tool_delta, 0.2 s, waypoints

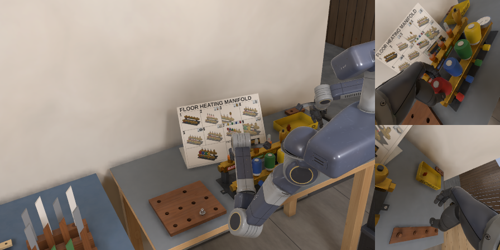R 543 950 1565, 27 96 1, -7 1 100, 40, tips 15 19 124, 24 74 125, 6 74 125, -10 40 66, -21 39 60. L 166 1011 1334, 0 100 0, -5 0 -100, 39, tips 15 -20 124, 24 -74 125, 6 -74 125, -10 -43 56, -22 -42 51. Base. Camera 1129, -3 51 86, 100 7 0

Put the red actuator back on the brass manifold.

R500500500500500500500t500500500i501501500m499500500r500500500l500500500 L500501498500500500503t500502500i500498500m501498500r500500500l501501501 B500500500
